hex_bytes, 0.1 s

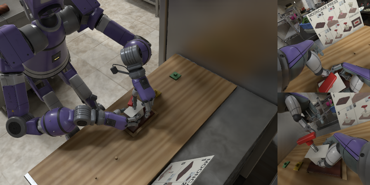R -68 906 671, 61 46 64, 73 0 -69, 45, tips 15 15 124, 25 75 125, 7 75 125, -10 43 56. L -31 817 626, -16 98 -13, -65 0 76, 38, tips 14 -12 124, 15 -85 125, 6 -43 74, -10 -40 66. Base. Camera 973, -3 75 66, 100 5 0

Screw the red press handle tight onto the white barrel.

800800800800800800AF180080080080080080080080080080080080081488C806800800800996800800800800800800800800800800800800800800800
